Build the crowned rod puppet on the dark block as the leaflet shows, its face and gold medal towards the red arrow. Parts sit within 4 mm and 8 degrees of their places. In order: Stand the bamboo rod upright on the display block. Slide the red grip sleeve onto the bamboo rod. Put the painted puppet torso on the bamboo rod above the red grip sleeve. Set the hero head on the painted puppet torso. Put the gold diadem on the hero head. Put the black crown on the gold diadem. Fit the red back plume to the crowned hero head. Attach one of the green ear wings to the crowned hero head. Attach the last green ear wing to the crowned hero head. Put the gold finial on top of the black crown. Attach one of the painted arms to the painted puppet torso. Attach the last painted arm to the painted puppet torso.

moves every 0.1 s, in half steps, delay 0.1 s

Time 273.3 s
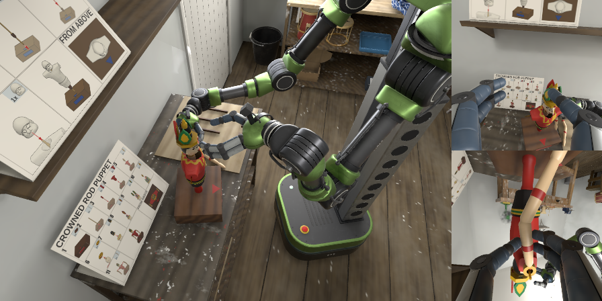C552 R464721427520508402596516521013t500485646i512515646m488515646e553702500 L490640370407531519521504598068t500543645i512458647m488458647e572697367

R502498501t500496500i500504500m500504500
Rt500490499i500509500m500509500
Rt500492499i500507500m500507500
hold
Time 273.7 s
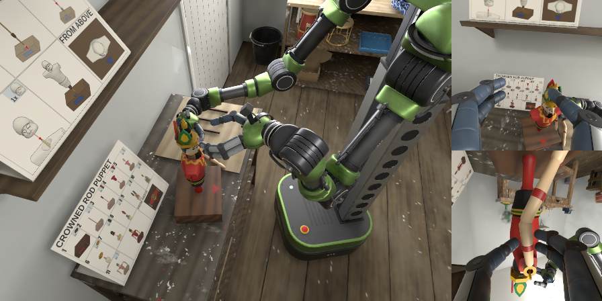C552 R464721427520508402596516521024t500479646i512520646m488520646e553702500 L490640370407531519521504598068t500543645i512458647m488458647e572697367

Rt500498500
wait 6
R499498526502500501500
R495500548505498503500t500503500i500497500m500497500
R502514556521494512500t500504500i500498500m500498500
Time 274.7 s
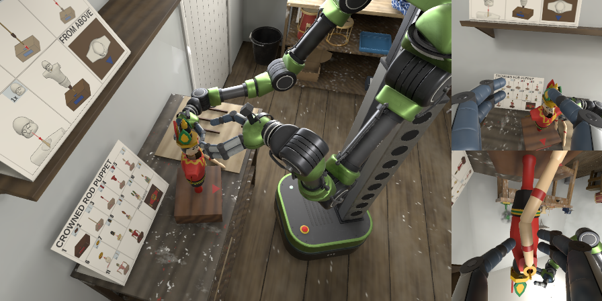C552 R464721427520508402596516521034t500473645i512525646m488525646e553702501 L490640370407531519521504598068t500543645i512458647m488458647e572697367

R512530545539488521500t500503500i500498500m500498500
R521542530553482528500t500504499i500497500m500497500
R525548523560480528500t500509497i500493498m500493498
R528552520561478529500t500499500i500499500m500500501
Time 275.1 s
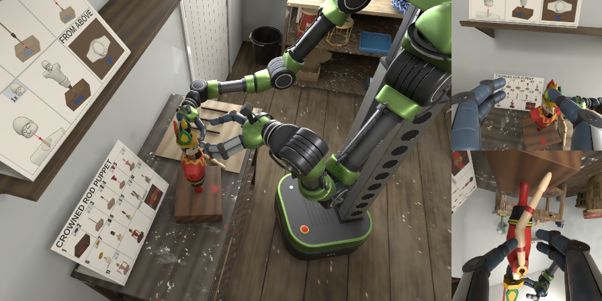C552 R465726436524529407593521531028t500477645i512523646m488522646e553702503 L490640370407531519521504598068t500543645i512458647m488458647e572697367

R528554520562480532500t500497501m500502501
R529554518562480532500t500495502i500503501m500503501
R529554518562480532500
R530554516563478530500
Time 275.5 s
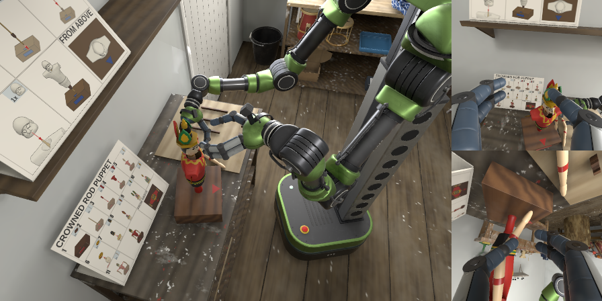C552 R469736439526561425585523548026t500478645i512521646m488521647e556704502 L490640370407531519521504598068t500543645i512458647m488458647e572697367

R530554516563478530500
R528554516562480532500
R530558516561480531500
R530562516559480530500
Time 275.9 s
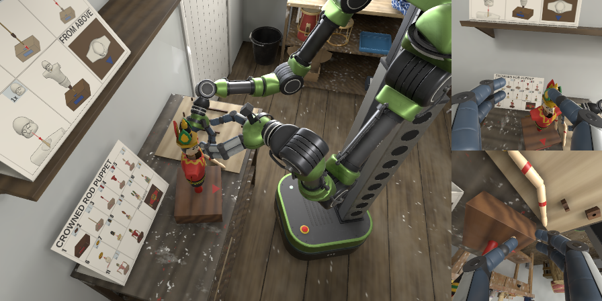C552 R474748443517591463572514568028t500477646i512522646m488522647e561706498 L490640370407531519521504598068t500543645i512458647m488458647e572697367

R528564516556482527500
R521562512543486521500
R514556509527492513500
R506536505512496508500
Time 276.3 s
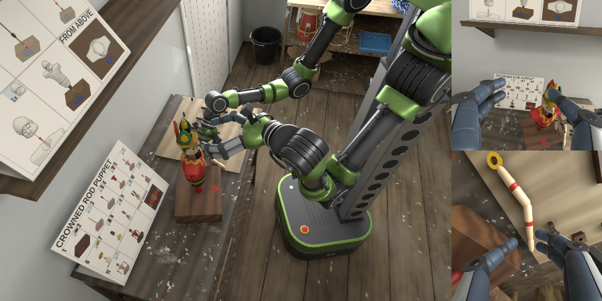C552 R478758446504600494563502578028t500477646i512522646m488522647e568709495 L490640370407531519521504598068t500543645i512458647m488458647e572697367

hold
hold
R504500502500500500500
hold
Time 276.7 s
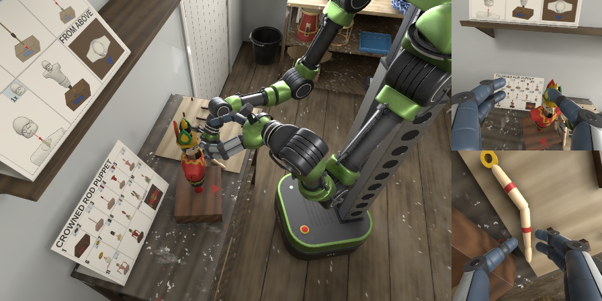C552 R479764447500600502561499580028t500477646i512522646m488522647e569709495 L490640370407531519521504598068t500543645i512458647m488458647e572697367

R502502501
R502518501
R504534502501500498500
R504544502
R503542504
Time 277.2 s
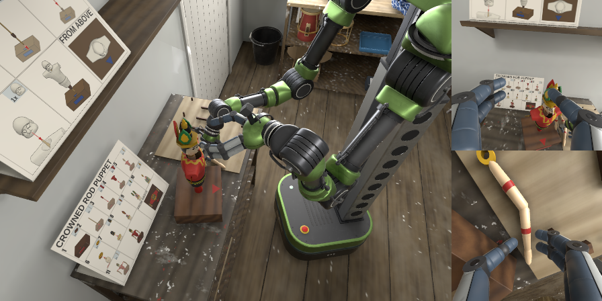C552 R479767447500600503561498580028t500477646i512522646m488522647e569709495 L490640370407531519521504598068t500543645i512458647m488458647e572697367

R501528503
hold
hold
Rt500503500i500497500m500496500
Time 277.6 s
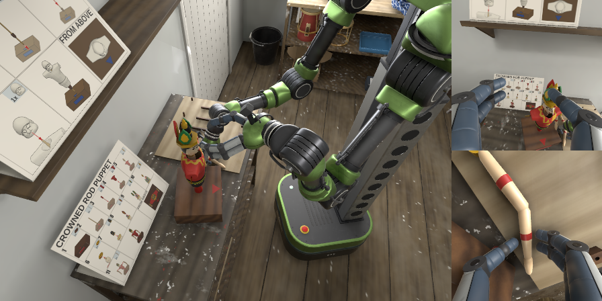C552 R479772447500600502560498580027t500478645i512522646m488522647e569709494 L490640370407531519521504598068t500543645i512458647m488458647e572697367

Rt500504500i500496500m500495500
Ri500496500
Rt500504500i500496500m500495500
Rt500504500i500496500m500495500
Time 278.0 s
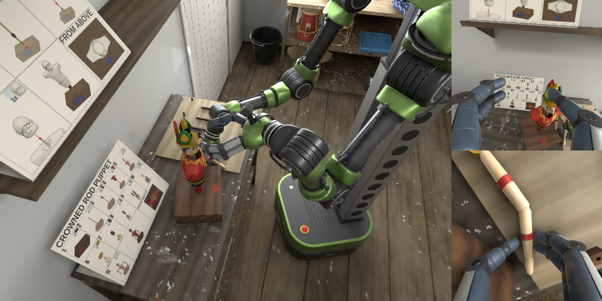C552 R479772447500600502561498580021t500480645i512519646m488518647e569709494 L490640370407531519521504598068t500543645i512458647m488458647e572697367

Rt500504500i500496500m500495500
Rt500504500i500496500m500495500
Rt500504500i500496500m500495500
Rt500499500i500495500m500495500
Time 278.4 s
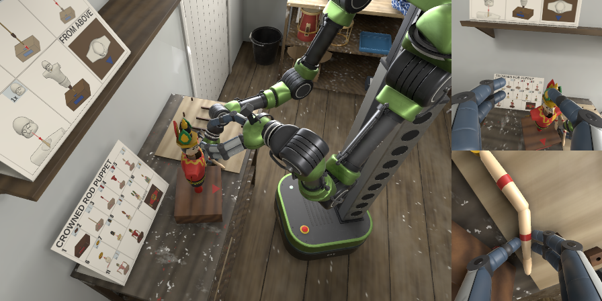C552 R479772447500600502561498580014t500482645i512515646m488513647e569709495 L490640370407531519521504598068t500543645i512458647m488458647e572697367

Rt500503499i500498499m500498499
Rt500509496i500494497m500494497
Rt500516493i500491495m500490495
R505502504t500517493i500490496m500489495
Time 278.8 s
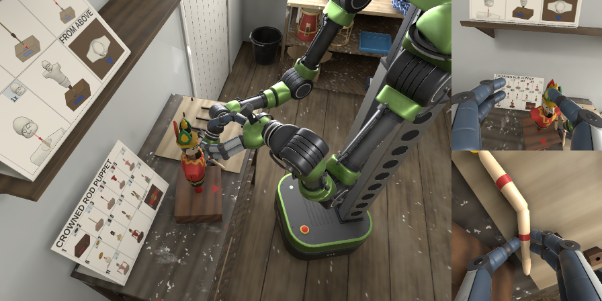C552 R479773447500600502561498580012t500482645i512513646m488511647e569709495 L490640370407531519521504598068t500543645i512458647m488458647e572697367

R503490504t500515494
R503478504t500514495
R502468501i500489496
R502468501
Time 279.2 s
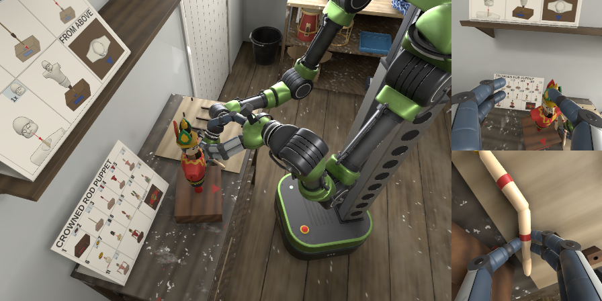C552 R479771447501600503561497580010t500485644i512513646m488511646e569709495 L490640370407531519521504598068t500543645i512458647m488458647e572697367

R502478501
hold
hold
hold
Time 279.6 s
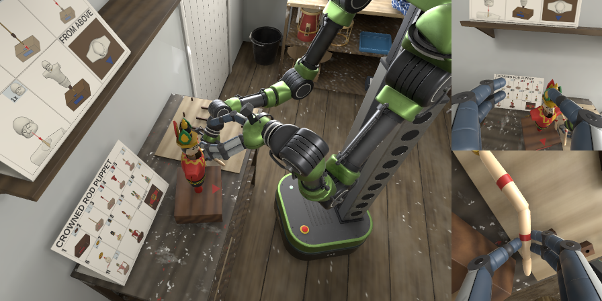C552 R480767447501600503561497580010t500484644i512513646m488511646e569709495 L490640370407531519521504598068t500543645i512458647m488458647e572697367

L503498504
hold
R513492502496496503500 L507510508503500499500t500492500i500508500m500508500
R533480500489488508500 L514532518509502495500t500488500i500512500m500512500
R561466502480478515500 L526560530515502492500t500488500i500512500m500512500
R585452503472468522500 L536584541521504488500t500488500i500512500m500512500
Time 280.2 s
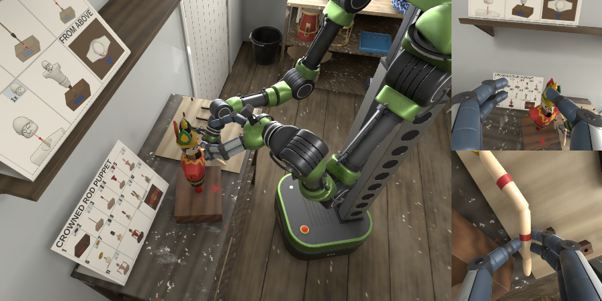C552 R481766447499600501558500581010t500484644i512513646m488511646e572710496 L491642371407532520521501598057t500537645i512464647m488464647e574699368

R603444502466462524500 L541600548524504487500t500497500i500502500m500502500
R610440501463458527500 L543608554527504486500t500494499i500505499m500505499
R609440499461456526500 L541612553527504484500t500499500i500501500m500501500
R602440495460454528500 L542614551527504484500t500495499i500505499m500505499
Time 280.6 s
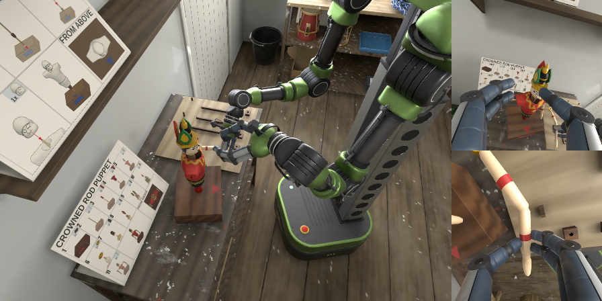C552 R498757447487597480538523589010t500484644i512513646m488511646e592715505 L497659379410536526523486596039t500528645i512472647m488472647e588708378

R586438486460454528500 L542614551527506484500t500498500i500503500m500503500
R567436474459454529500 L542614551529506485500t500497500
R540436462458454529500 L540612552527504484500t500494499i500504499m500505499
R515436450458454529500 L533612551527504486500t500499500i500501500m500501500
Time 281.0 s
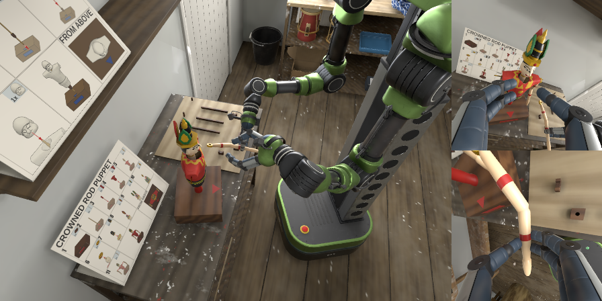C552 R513746444480586453507549587010t500485644i512513646m488511646e608716511 L505679388415538536523467592032t500524645i512476646m488476646e606715391

R489436439458454529500 L520596547521504488500t500502501
R469436430459454529500 L499572539515502492500i500499501m500498501
R458438425459452529500 L487542527
R454436420459452529500 L489520515
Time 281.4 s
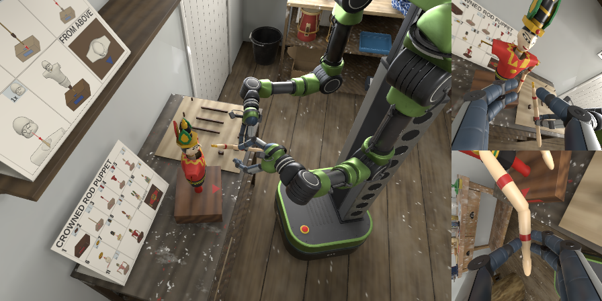C552 R513734433483567428474567569010t500485644i512513646m488511646e601716509 L508697397418539543522453585030t500524645i512477646m488477646e618716400

R469436421463458527500
R495434422468466520500
R520444434478476514500
R534456452487486509500
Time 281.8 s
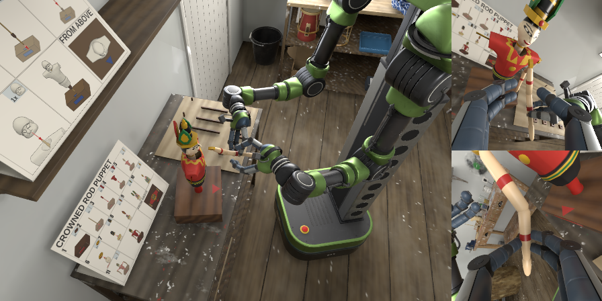C552 R507724420494549413449573545010t500485644i512513646m488511646e583714503 L506700399419539543522452585031t500525646i512477647m488476647e619716400

R533474472
R521486488
hold
Rt500513495i500488495
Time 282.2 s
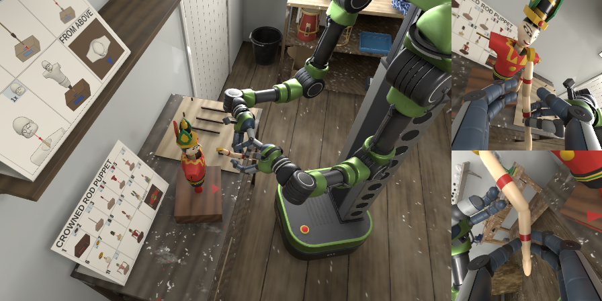C552 R513717411499542409442573535010t500485644i512513646m488511646e583714501 L507700399419539543522452585031t500525646i512477647m488476647e619716400

hold
hold
L488502512498500499500
L473508520
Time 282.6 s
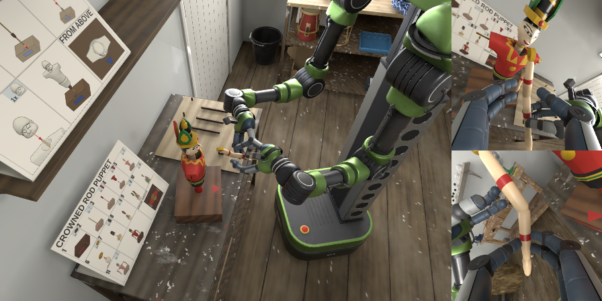C552 R513717411499542409442574535010t500485644i512513646m488511646e583714501 L507700399419539543522452585031t500525646i512477647m488476647e619716400

L464514525
L466516521
L478510514
L492504507498500499500
